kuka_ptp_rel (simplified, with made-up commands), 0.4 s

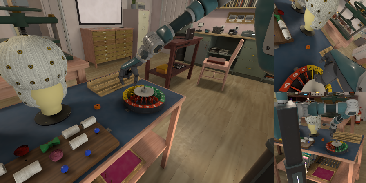R joints 82 121 -124 121 -148 23 -125, 252 -484 123, 0 1 -100, 95 -32 0, 27, tips 15 18 124, 15 76 126, 6 44 73, -10 41 63, -21 39 58. Torso joints 745. Base. Camera 272 102 414, -10 -86 -50, -100 9 4

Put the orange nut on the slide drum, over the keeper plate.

PTP_REL {A1 16.27, A2 -22.92, A3 -17.08, A4 -3.45, A5 -10.72, A6 26.51, A7 44.23}
SET_ring({ring_x 0.0, ring_y -0.1, ring_z 1.9})
SET_torso({t1 -2.9})
